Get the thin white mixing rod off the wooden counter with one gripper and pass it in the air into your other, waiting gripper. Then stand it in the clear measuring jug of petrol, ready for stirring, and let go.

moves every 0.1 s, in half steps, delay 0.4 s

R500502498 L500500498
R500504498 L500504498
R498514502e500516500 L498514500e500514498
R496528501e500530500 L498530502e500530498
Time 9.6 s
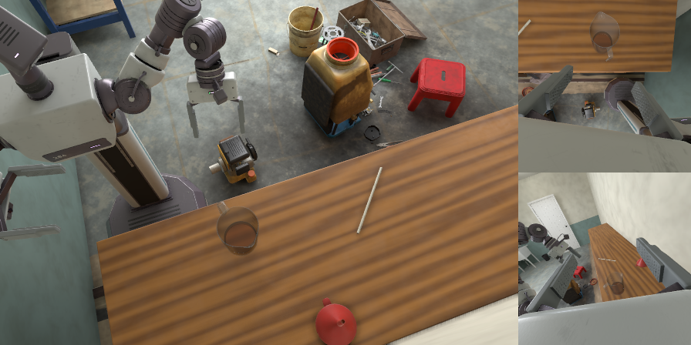C564 R406656313599507513513503401104e293695295 L468705376504590457401500490104e454661465

R498546502e498546500 L498546502e502546498
R498556500e498556498 L500556500e506554501
R500556502e498554498 L500554500e504552501
R500548502e500550500 L500548502e500548500
R500546502e500546500 L498546502e500548500
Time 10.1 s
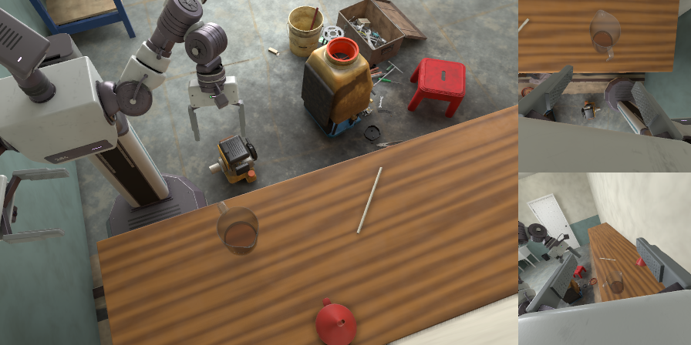C564 R407660312599507513513503401104e293697295 L468709375504590457401500490104e454663465

R498546502e500546500 L498546502e500548500
R500548500e500548500 L500548500e500548500
R500546500e500546500 L500546500e498546500
R500546500e500546500 L500546500e498546500
R500546500e500546500 L500546500e498546500
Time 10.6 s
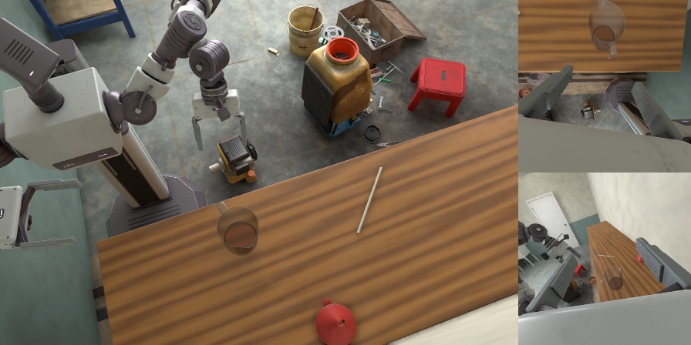C564 R406673313599507513513503401104e293710295 L468722375504590457401500490104e454675465

R500540500e502542500 L500540500e496544499
R500526500e504530503 L500528500e494532499
R500510500
hold
hold
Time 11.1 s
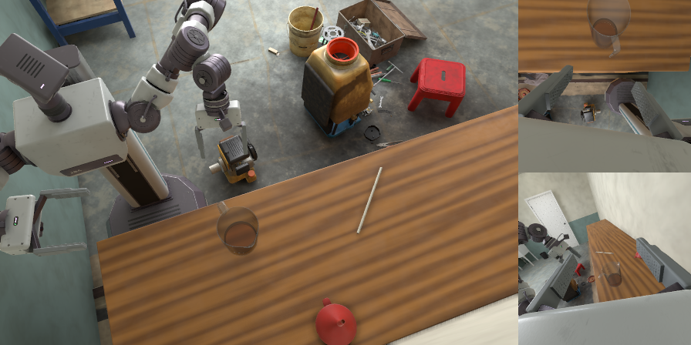C564 R406684313599507513513503401104e293721295 L468733375504590457401500490104e454687465

hold
hold
R506510499506502503500 L518510499496498499500
R512516498511502506460 L539522498490494496460
R522526500517504509460 L568536495483490495460
R529532499522506512460 L587546488477486494460e528564529
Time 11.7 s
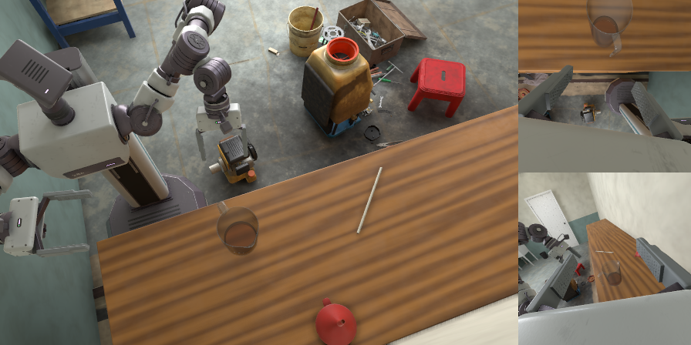C564 R406686313599507513513503401104e293725295 L468735376504590457401500490104e454691465

R535540500528508515460 L603552481473482493460e532576528
R539546498534510516468 L610554474471480491460e539586523
R543554499537512518500 L612552464469476491465e548596514
R547558498541512521500 L615552454467474490500e546592506
R547560498543512521500 L614546448467470490500
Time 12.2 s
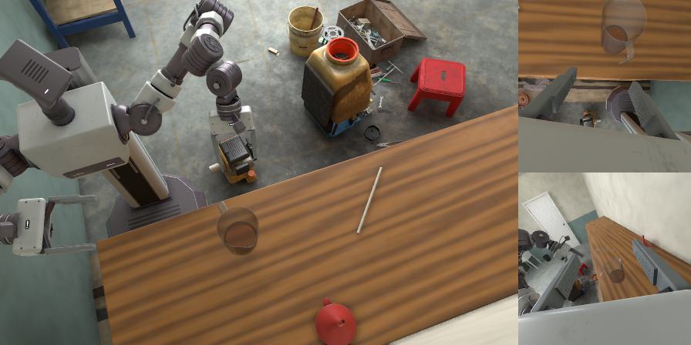C564 R409690313599511512510513401086e296725295 L479741375509585448401501484086e459700468

R547560498543512521500 L611542442467468490500
R547562498545512522500 L610536435467464490500
R547562500543512523500 L611532431467460492500
R547558500543512521500 L611528429468456495500
R544558501543512521500 L611526431472450497500
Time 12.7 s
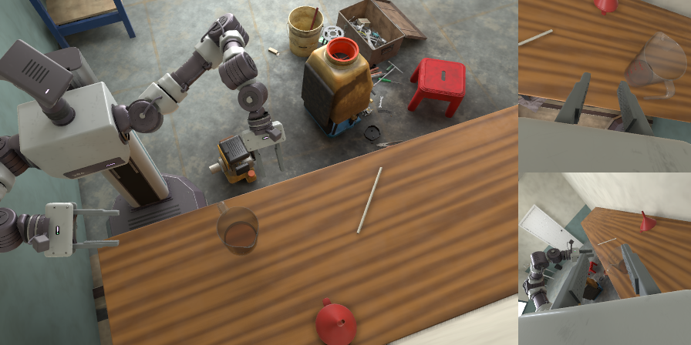C564 R420702313597523508498543410054e305724295 L504753366525569432406501466042e469720471

R546560502543512521500 L613524434476444498500
R544560501543512521500 L612526438478440500500
R546558502543512521500 L610530448484436501500
R544558503543512521500 L604534461487434504500
R546558504543510521500 L593536475493432507500
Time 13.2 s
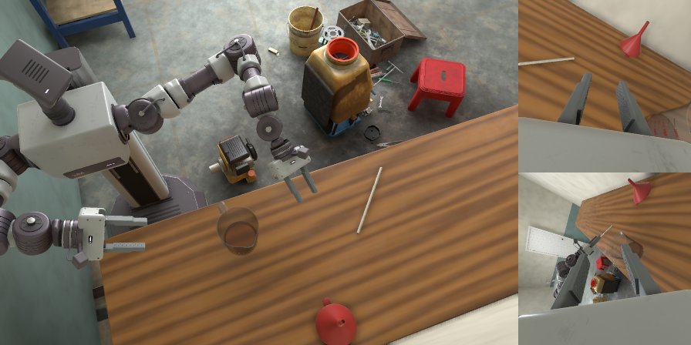C564 R431716313593536510480570432054e317725295 L530760351551550430422493438042e479732460

R544558505543510521500 L583538490499432508500
R544556505541512521500 L568538503503432509500
R544556505541512521500 L558538516507434509500
R544554505541512521500 L544536526509436510500
R542554505543512521500 L534536536511436510500
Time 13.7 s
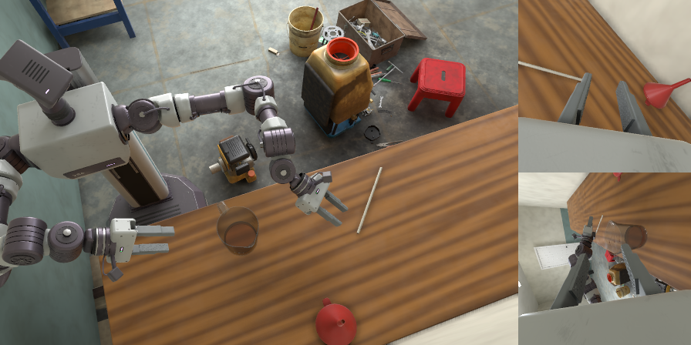C564 R442730314586548517461584463054e330728297 L555768340579544457461482410042e491747431

R539550507539512521500 L521534544512436512500
R536546506535510518500 L512532551514436513500
R532536505530508515500 L499528553514442513500e473468408
R524530504524508512500 L493522554512446510500
R518522503519506509500 L488514545509458510500
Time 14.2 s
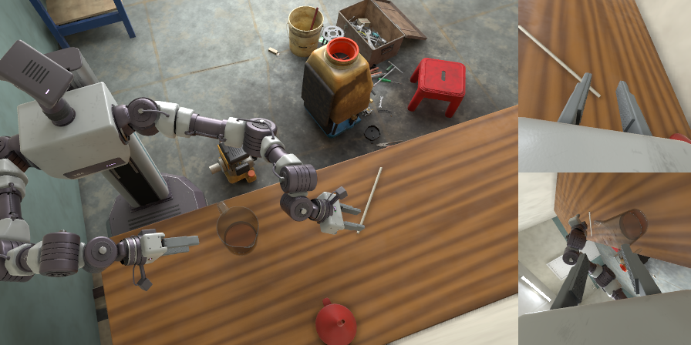C564 R452743316579555527444583497054e343731302 L569776343586552503512485402042e490754399

R512516502513504506500 L488510535507468507500
L490506521
L494502509502492500500
L497500504
hold
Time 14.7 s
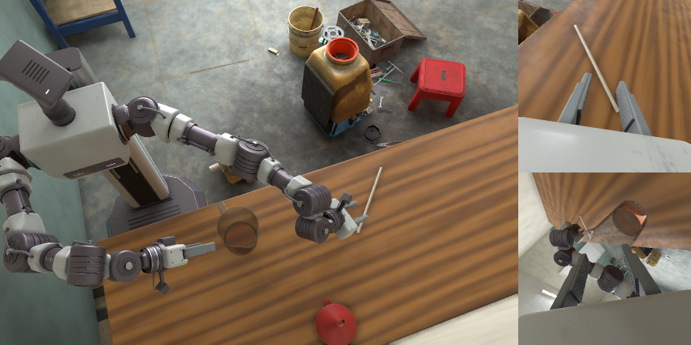C564 R460752316574557535435573520054e352731307 L570782354570557544555498416042e484748379

hold
hold
R498500502
hold
hold
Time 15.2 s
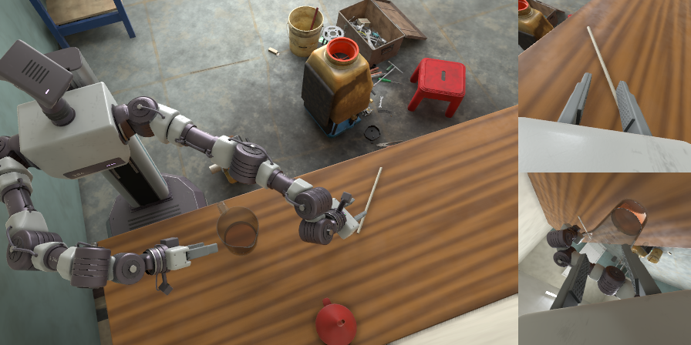C564 R461753317574557536434571523054e354731308 L569783357565557550561500421042e483746376

hold
L512508512
L526520525500500500485
L542534538500498500500
L548540541
L546538538500498500500
L539532533
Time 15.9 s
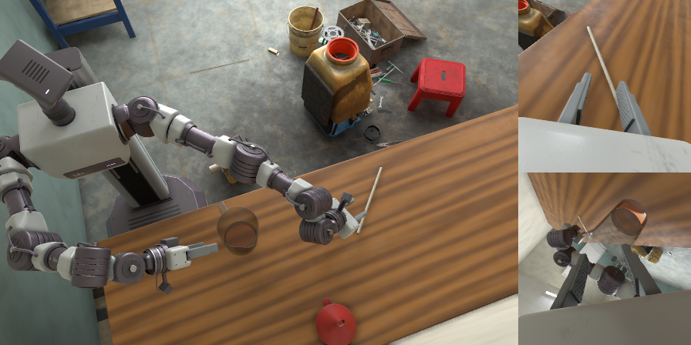C564 R460753317574557536434571523054e354732308 L569784357565557550561500421042e483747377

L529524523
L520516515
L511510508
L505506505
L505506505e501508504
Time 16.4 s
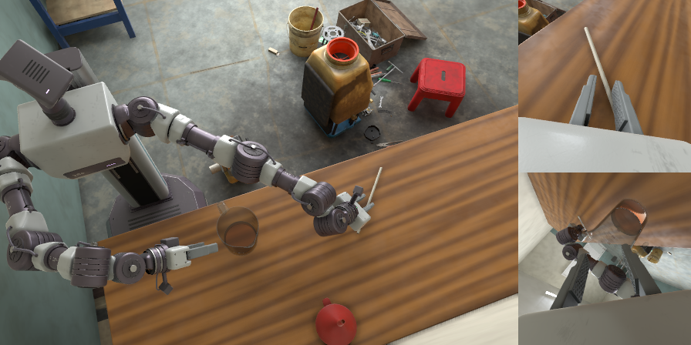C564 R461753317574557536434571523054e354732308 L579792366564558551563501422027e484749378

R500500500
L503506505500500500474
hold
hold
hold
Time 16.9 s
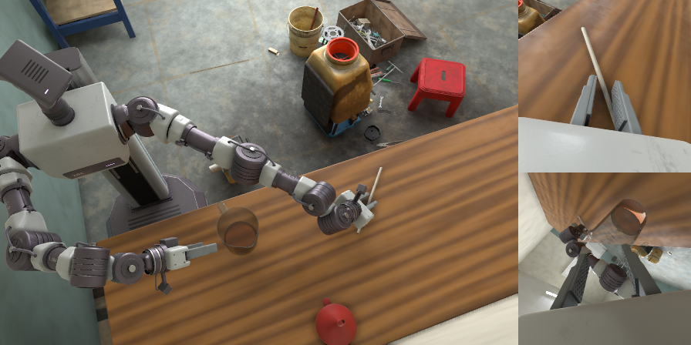C564 R460753317574557536434572523054e353732308 L582794368564557551562500422026e484750377

hold
hold
hold
hold
L498502500
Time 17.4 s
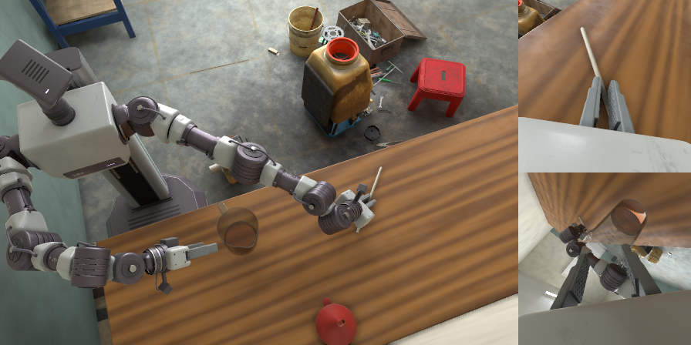C564 R460753317574557536434571523054e353731308 L583794368564557551562500422013e484751378

L498492500
L496480497
L493470495
L489458492500500500500
L487466492
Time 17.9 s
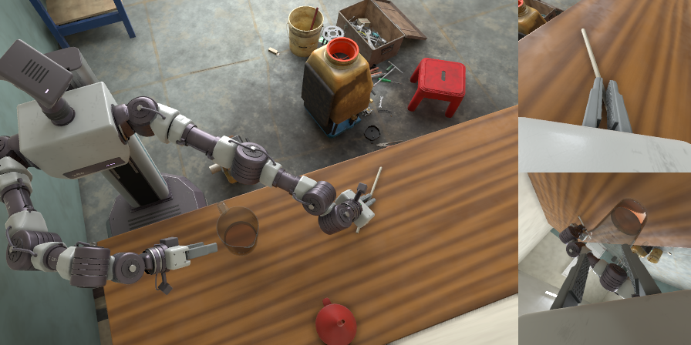C564 R460753317574557536434571522054e353731308 L583794368564557551563499422009e484750378

R498498502 L490482496
L496496499
hold
L498498500
R496500499
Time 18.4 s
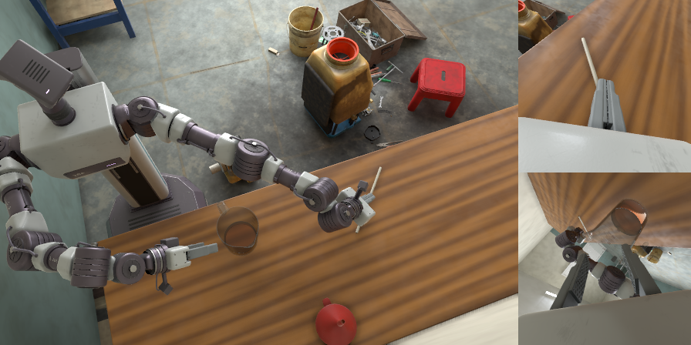C564 R460753317574557536434571523054e353731308 L581787367564557551562500422000e485747380

hold
R498500500
L498498502500500500540
R498498502 L493498503500498500540
L489498504498494502540
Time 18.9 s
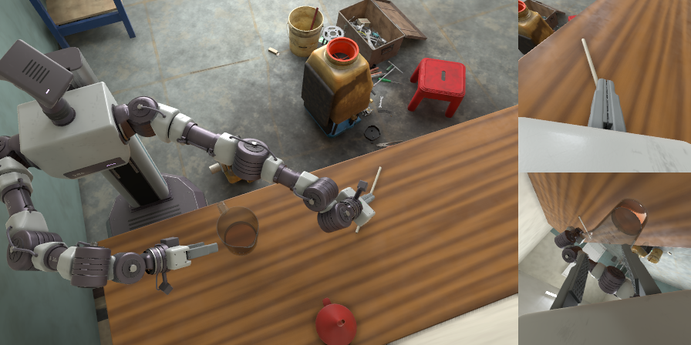C564 R461753317574557536434571523054e354731308 L581787367564557551562500422000e485747379

L483500505495488503540
L478500509493484507540
L474500512490480509540
L469500517490478509540e501492496
L465502514490476509540e500502502
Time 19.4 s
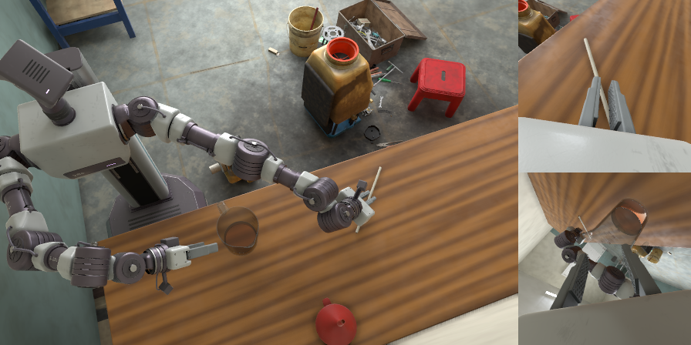C564 R461753317574557536434571523054e354731308 L580787368562558552564500423019e485747379

L467504515490476509540e503508505
L472504511493480507536e500504500
L476502508493484505500e500502502
L481502507495488503500e500502502
L487500506497492504517e502504500
